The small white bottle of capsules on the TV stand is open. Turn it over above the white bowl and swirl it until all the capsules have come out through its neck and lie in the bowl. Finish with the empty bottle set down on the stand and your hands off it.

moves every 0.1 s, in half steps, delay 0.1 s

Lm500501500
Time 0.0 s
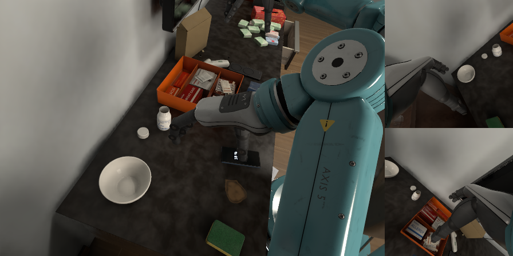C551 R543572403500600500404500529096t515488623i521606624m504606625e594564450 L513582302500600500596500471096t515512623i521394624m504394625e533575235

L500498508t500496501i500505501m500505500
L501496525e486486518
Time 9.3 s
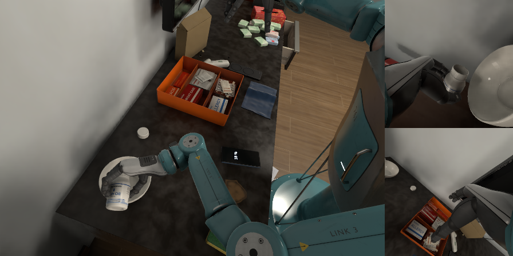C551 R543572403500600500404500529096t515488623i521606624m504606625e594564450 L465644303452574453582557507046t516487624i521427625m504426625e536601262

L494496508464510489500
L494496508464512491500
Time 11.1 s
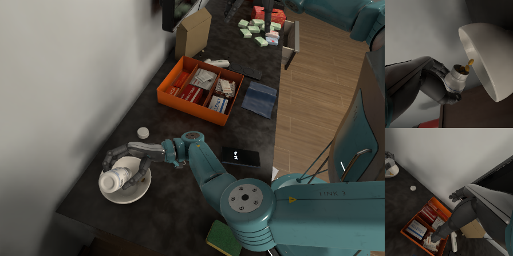C551 R543573403500600500404500529096t515488623i521606624m504606625e594564450 L461640312442517421581519445046t516487624i521427625m504426625e534598279

L474502505480510479500
L479502493488512480500
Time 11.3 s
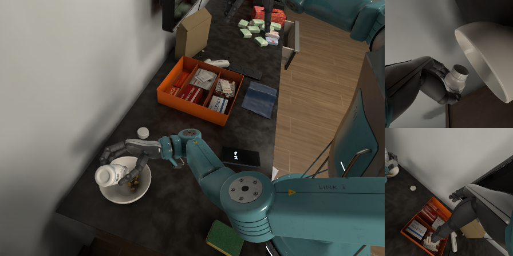C551 R543572403500600500404500530096t515488623i521606624m504606625e594564450 L459639314440512421580508441046t516487624i521427625m504426625e533596282

L496500487495512495500
L513500488496512514500
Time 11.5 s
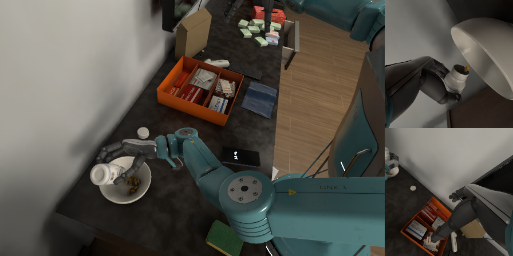C551 R543572403500600500404500529096t515488623i521606624m504606625e594564450 L456640314438512422578499437046t516487624i521427625m504426625e532595280

L524502497488510524500e505510496
L527500507480506526500
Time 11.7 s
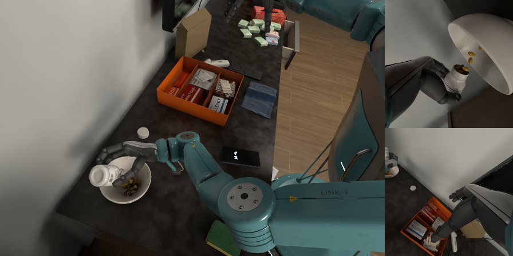C551 R543572403500600500404500530096t515488623i521606624m504606625e594564450 L457639313434508425575501434046t516487624i521427625m504426625e532595277

L524498520473504524500
L520500526468502519500
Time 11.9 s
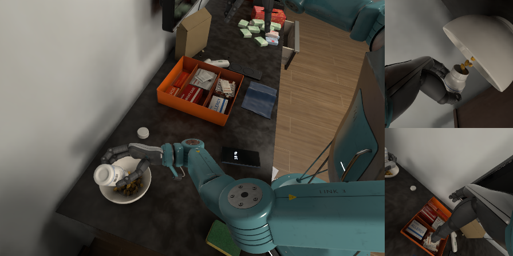C551 R543573403500600500404500530096t515488623i521606624m504606625e594564450 L460639314432497427573503432046t516487624i521427625m504426625e533597278

L510502530463502510500
L499504534465500499500
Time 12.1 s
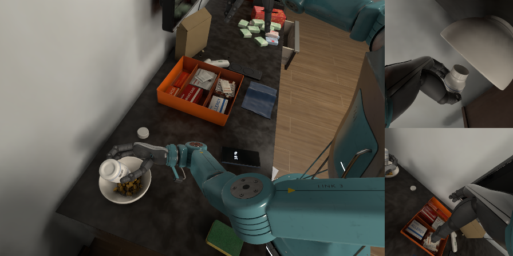C551 R543572403500600500404500529096t515488623i521606624m504606625e594564450 L462638316432484428572500431046t516487624i521427625m504426625e535599283

L482502526473500485500
L471502514486500473500
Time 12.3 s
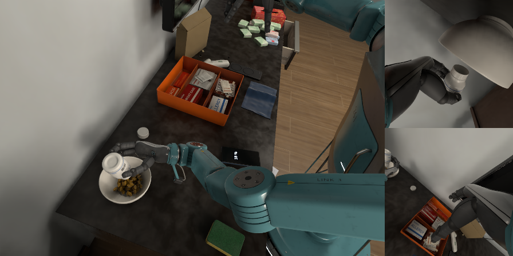C551 R543572403500600500404500530096t515488623i521606624m504606625e594564450 L462638320432474431572492432046t516487624i521427625m504426625e537600288

L467500495504500470500
L476500480520498476500
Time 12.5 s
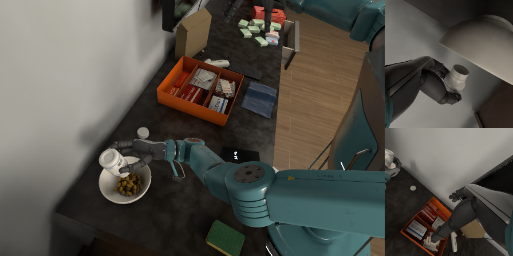C551 R543572403500600500404500529096t515488623i521606624m504606625e594564450 L459639321430476433571481433046t516487624i521427625m504426625e536598288

L491498469529498492500
L510496470529500508500
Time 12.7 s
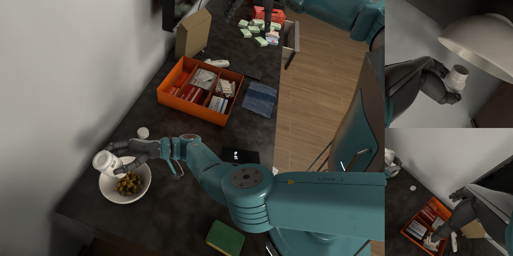C551 R543572403500600500404500530096t515488623i521606624m504606625e594564450 L456639319429487431570479432046t516487624i521427625m504426625e533596284

L526498480517500524500
L532500497502498531500
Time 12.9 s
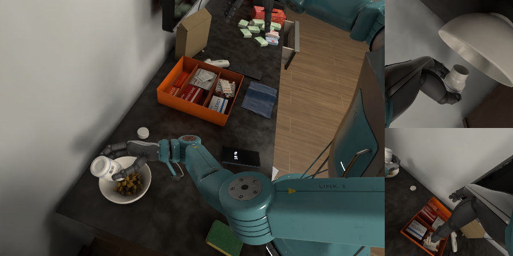C551 R543572403500600500404500529096t515488623i521606624m504606625e594564450 L457639316429493430570488430046t516487624i521427625m504426625e532596280

L526502520484498525500
L515502531471500514500
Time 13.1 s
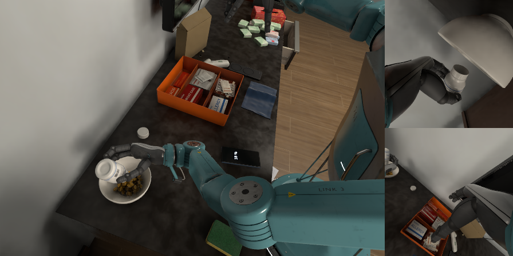C551 R543573403500600500404500530096t515488623i521606624m504606625e594564450 L460639316431487429572497430046t516487624i521427625m504426625e534599280

L496502532470500496500e510498543
L479502522478498479500e496482524
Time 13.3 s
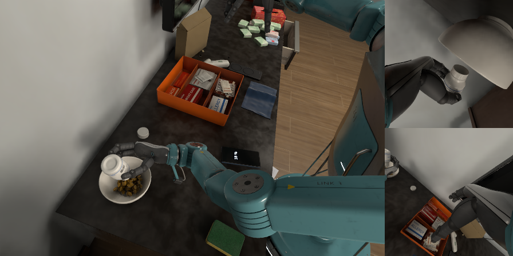C551 R543573403500600500404500529096t515488623i521606624m504606625e594564450 L462638319432476431572494431046t516487624i521427625m504426625e537601286

L471500506497498474500
L475502492517500479500
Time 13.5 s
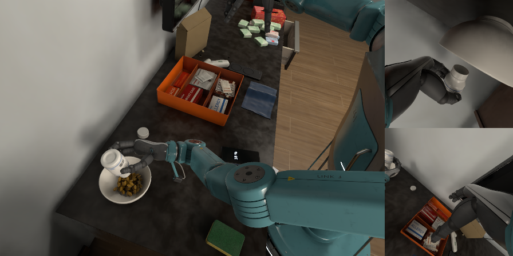C551 R543572403500600500404500529096t515488623i521606624m504606625e594564450 L460639321431474433572483432046t516487624i521427625m504426625e537599289

L487502483530500490500
L497502482535500501500
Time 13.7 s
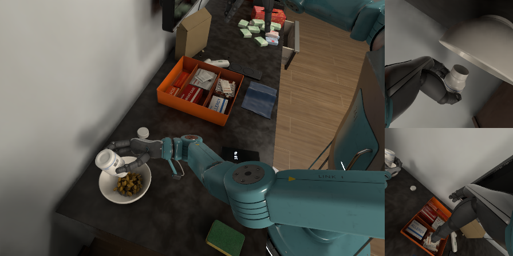C551 R543572403500600500404500529096t515488623i521606624m504606625e594564450 L457639321429483432570481432046t516487624i521427625m504426625e535597287

L504502486536500511500
L508504492535500515500
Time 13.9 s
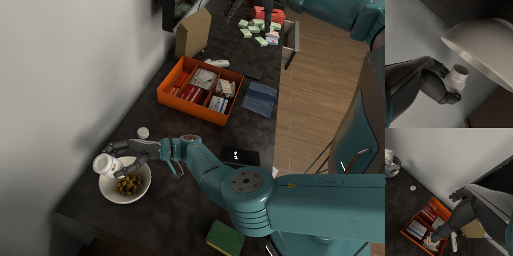C551 R543573403500600500404500529096t515488623i521606624m504606625e594564450 L457640319429493430570489430046t516487624i521427625m504426625e534597283

L507506494535502515500
L500506492536502511500
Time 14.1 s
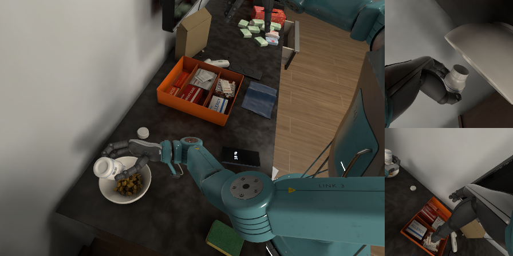C551 R543573403500600500404500529096t515488623i521606624m504606625e594564450 L458640318429498429571502429046t516487624i521427625m504426625e534598282

L495504489538502508500
L494504487537502506500
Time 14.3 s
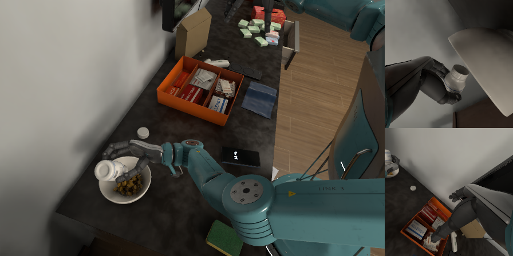C551 R543573403500600500404500529096t515488623i521606624m504606625e594564450 L458641317429504430570515430046t516487624i521427625m504426625e535599280

L492504486538502504500
L491502484538502504500e494496477
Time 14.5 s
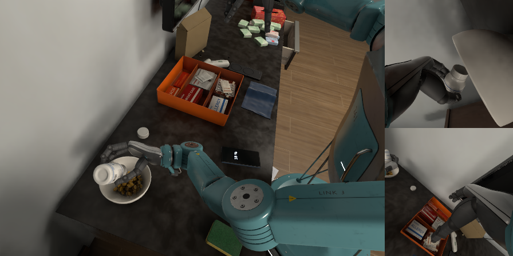C551 R543572403500600500404500529096t515488623i521606624m504606625e594564450 L457642316428512432569526432046t516487624i521427625m504426625e535600278

L489502482539502506500
L489502484537504506500
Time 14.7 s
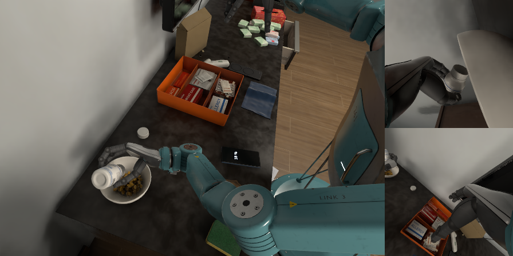C551 R543573403500600500404500529096t515488623i521606624m504606625e594564450 L456643314427521434568537436046t516487624i521427625m504426625e534599276

L492502488537506504500
L493500491537508504500
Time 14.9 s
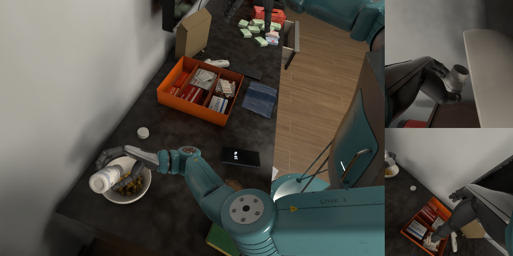C551 R543573403500600500404500529096t515488623i521606624m504606625e594564450 L455643313426528439566547441046t516487624i521427625m504426625e534600273

L493498498537510504500
L494498502536512502500
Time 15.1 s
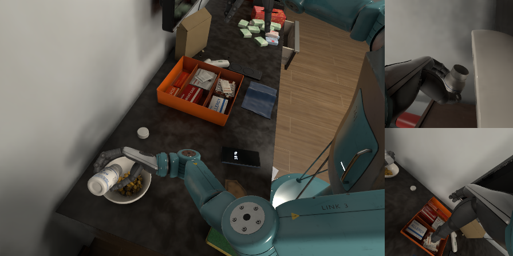C551 R543572403500600500404500529096t515488623i521606624m504606625e594564450 L454643312424534445564555447046t516487624i521427625m504426625e534600270

L495498505536514502500
L498498509536516502500
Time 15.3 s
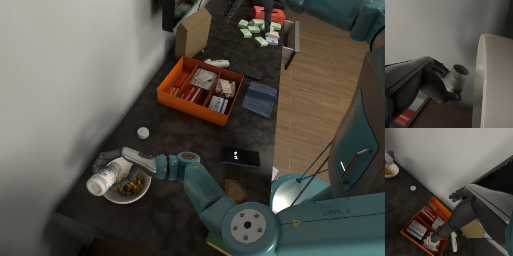C551 R543572403500600500404500529096t515488623i521606624m504606625e594564450 L454644313421540453561563452046t516487624i521427625m504426625e534600268

L502498514535518501500
L503498518535518499500e497494480
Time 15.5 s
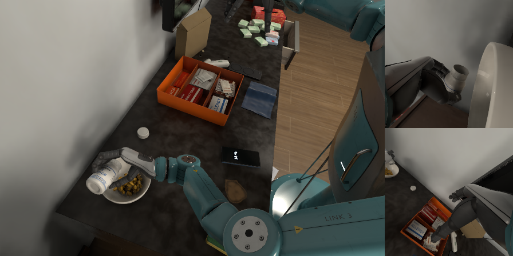C551 R543572403500600500404500529096t515488623i521606624m504606625e594564450 L453644314419545463558570457046t516487624i521427625m504426625e535600265

L506498521533518499500
L507498525532520497500
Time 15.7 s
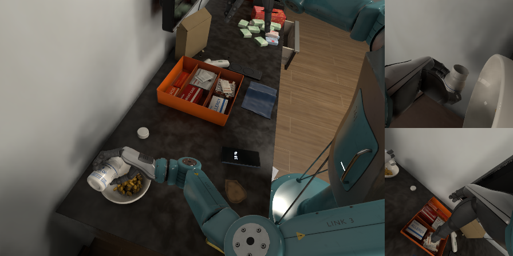C551 R543573403500600500404500529096t515488623i521606624m504606625e594564450 L453643316417549475555575463046t516487624i521427625m504426625e535600263

L512498528532520497500
L514496529532520495500
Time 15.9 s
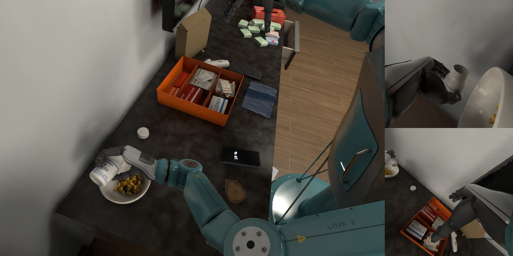C551 R543573403500600500404500529096t515488623i521606624m504606625e594564450 L454643319416552487553578468046t516487624i521427625m504426625e535599261

L517496533532522495500
L518496534531522493500
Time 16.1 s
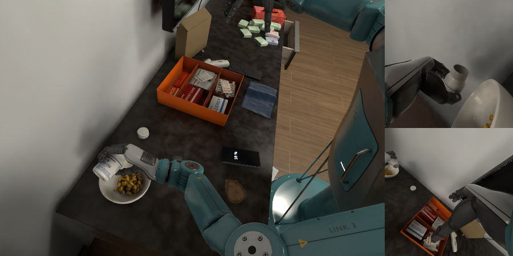C551 R543572403500600500404500529096t515488623i521606624m504606625e594564450 L456643323416554499552581474046t516487624i521427625m504426625e535600260

L520498536533520491500
L522496535533520491500e501498496
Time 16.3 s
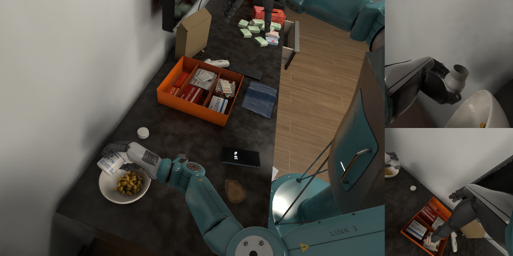C551 R543572403500600500404500529096t515488623i521606624m504606625e594564450 L458643327417555512552583479046t516487624i521427625m504426625e536600258

L524494535531520491500
L526494532530520490500
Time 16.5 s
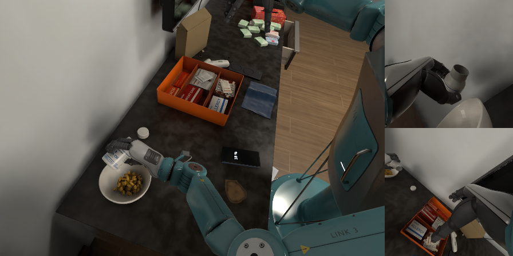C551 R543572403500600500404500529096t515488623i521606624m504606625e594564450 L460643331421556525554583485046t516487624i521427625m504426625e536600258

L525496530532520487500
L525494528530520488500
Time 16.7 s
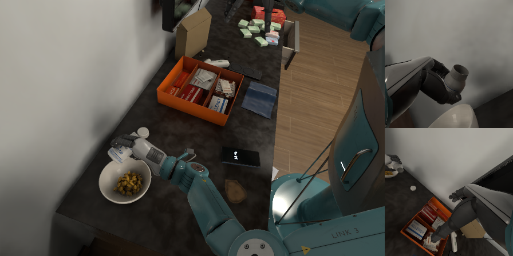C551 R543572403500600500404500529096t515488623i521606624m504606625e594564450 L463642335425555536556582491046t516487624i521427625m504426625e536600257

L521494523524516489500
L514496515518510491500
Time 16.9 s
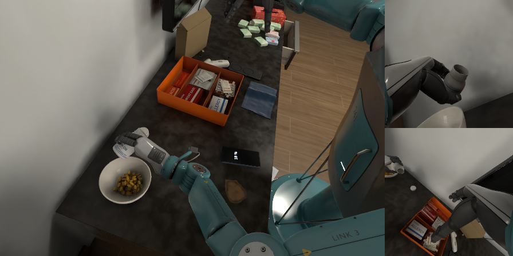C551 R543573403500600500404500529096t515488623i521606624m504606625e594564450 L466641339430554548559581496046t516487624i521427625m504426625e536600256

L508500506511506495500
L503500503
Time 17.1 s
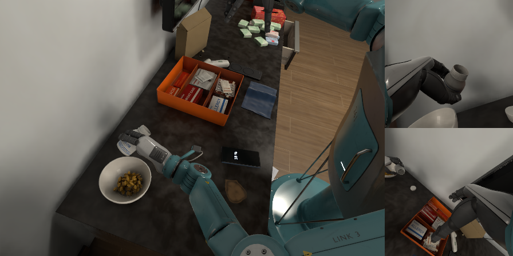C551 R543573403500600500404500529096t515488623i521606624m504606625e594564450 L467641341434552554562579499046t516487624i521427625m504426625e537601256

hold
hold
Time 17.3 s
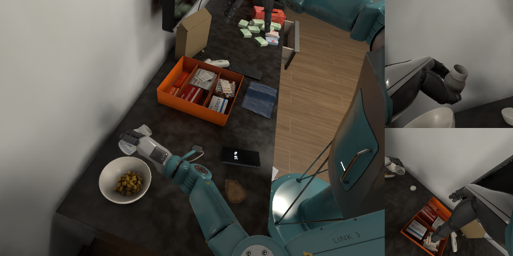C551 R543573403500600500404500530096t515488623i521606624m504606625e594564450 L468641342435552556562578500046t516487624i521427625m504426625e537601256

hold
L507500517505498495500e497498511
L516500537509498487500
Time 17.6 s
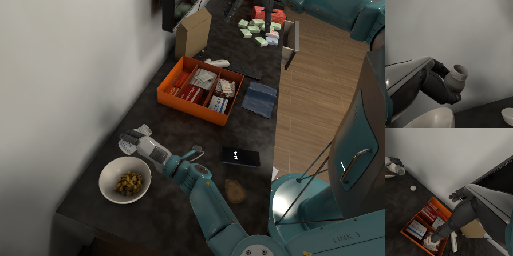C551 R543572403500600500404500530096t515488623i521606624m504606625e594564450 L468641342435552556562578500046t516487624i521427625m504426625e537601256

L525500560514498477500
L530502571519498472500
